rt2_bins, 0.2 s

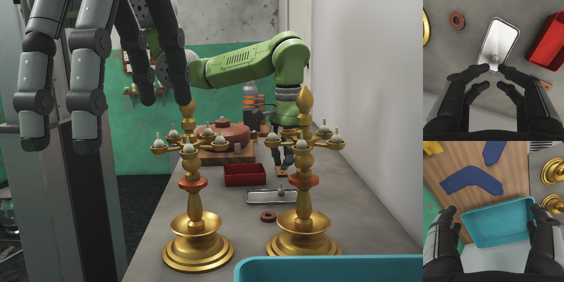R 385 -513 342, 0 0 -100, 0 100 0, 126, tips 18 -74 147, 18 74 147, -18 74 147, -18 -74 147. L 433 106 91, 0 0 -100, -61 79 0, 14, tips 18 15 147, 18 -15 147, -18 -14 147, -18 14 147. Base. Camera 540 -766 391, -31 91 -27, 95 31 -6

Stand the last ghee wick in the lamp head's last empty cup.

0 128 128 128 128 128 128 0 128 128 128 128 128 128 128 128 128 128 128 128 127 131 111 128 128 129 227 128 128 128 128 128 128 128 128 128 128 128 128 128 128 128
